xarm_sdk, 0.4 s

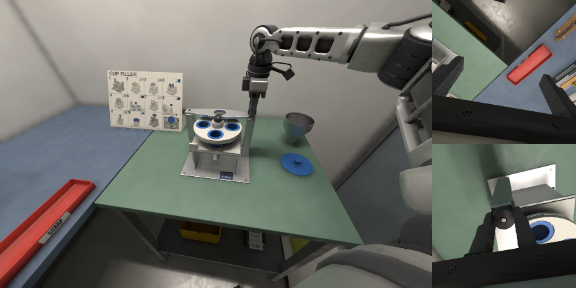R 508 -323 217, 1 0 -100, -87 50 -1, 27. L 288 184 475, 0 0 -100, 0 100 0, 110. Base. Head -22 40. Camera 120 -31 459, 71 -28 -64, -37 -93 0
right.set_servo_cartesian([507.8, -322.8, 217.1, -179.7, 0.3, -119.7])
right.set_gripper_position(207)
left.set_servo_cartesian([288.3, 184.4, 474.7, -180.0, -0.1, -180.0])
left.set_gripper_position(850)
base.move(0.0, 0.0, 0.0)
head.move(-21.7, 40.0)

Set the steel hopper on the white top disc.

right.set_servo_cartesian([505.5, -323.3, 216.9, -179.9, 0.1, -120.5])
right.set_gripper_position(292)
left.set_servo_cartesian([287.4, 184.2, 475.0, -180.0, 0.0, -180.0])
base.move(-0.1, 0.0, 0.0)
